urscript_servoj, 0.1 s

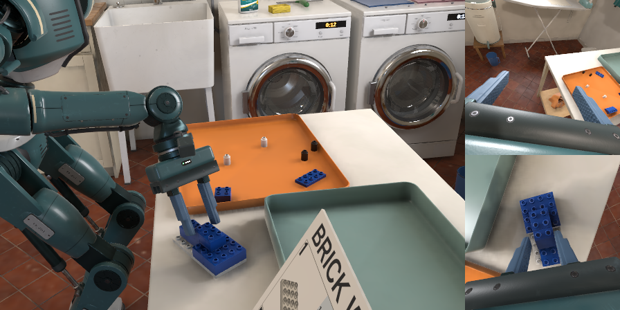R joints 42 79 -56 106 -131 76 87, 440 -499 46, 27 -38 -88, -82 -58 0, 40. L joints 5 97 25 131 -93 54 30, 441 282 379, 82 -29 -50, -35 -93 -4, 110. Torso joints 341. Base. Camera 494 -1158 510, 1 89 -46, 100 -3 -5
servoj([0.7285, 1.3745, -0.9703, 1.8535, -2.2778, 1.3328, 1.5122]) # right
rq_move(162) # right
servoj([0.0934, 1.6907, 0.4399, 2.2918, -1.6241, 0.9438, 0.5237]) # left
rq_move(0) # left
set_torso([0.341])
set_base([0.000, 0.000, 0.0000])

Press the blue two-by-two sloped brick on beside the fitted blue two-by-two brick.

servoj([0.7264, 1.3754, -0.9712, 1.8522, -2.2744, 1.3292, 1.5110]) # right
rq_move(150) # right
set_base([0.000, 0.000, 0.0001])
